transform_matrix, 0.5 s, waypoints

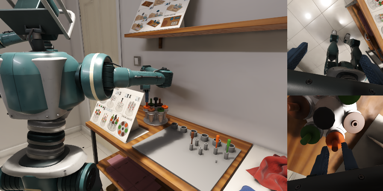R 533 -362 164, 0 -1 -100, -100 -1 0, 27. L 309 170 389, 0 0 -100, 0 -100 0, 110. Base. Camera -552 -432 511, 96 8 -28, 8 -100 -1
right matrix: 0.015 -1.000 0.001 0.533 -1.000 -0.015 -0.006 -0.362 0.006 -0.001 -1.000 0.164; gripper: 0.027
left matrix: 1.000 0.001 -0.001 0.309 0.001 -1.000 0.000 0.170 -0.001 0.000 -1.000 0.389; gripper: 0.110
base: 0.000 0.000 0.000

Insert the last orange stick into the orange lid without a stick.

right matrix: 0.014 -1.000 -0.001 0.461 -1.000 -0.014 -0.007 -0.414 0.007 0.001 -1.000 0.190
left matrix: 1.000 0.000 -0.001 0.309 0.000 -1.000 0.000 0.170 -0.001 0.000 -1.000 0.389
base: 0.000 0.000 0.001
